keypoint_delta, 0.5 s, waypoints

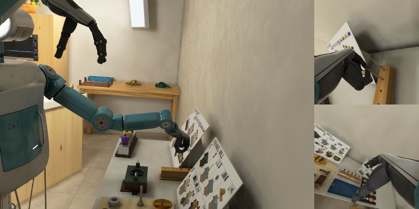R -186 51 732, 0 100 0, 97 0 -25, 96, tips 15 -12 123, 21 106 124, 4 106 125. L 160 530 1354, 7 100 6, -70 9 -71, 0, tips 17 -37 106, 19 -52 108, 7 -44 69. Base. Camera 662, 1 21 98, 100 -7 0

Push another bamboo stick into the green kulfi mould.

R500500500 L500474500500501501500501501t501495497i501504497m500500495 B500500500
